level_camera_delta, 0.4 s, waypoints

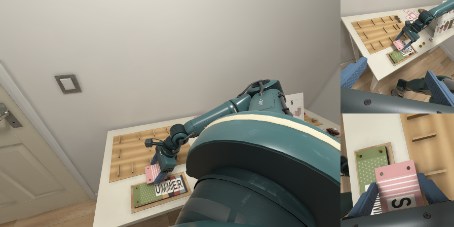R -63 514 311, -45 88 -13, -28 0 96, 75. L -280 233 66, 46 61 65, 87 -14 -48, 110. Base. Camera 570, 0 57 82, 100 0 0

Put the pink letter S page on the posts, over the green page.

R486507443500500500490 L500500500 B500500500
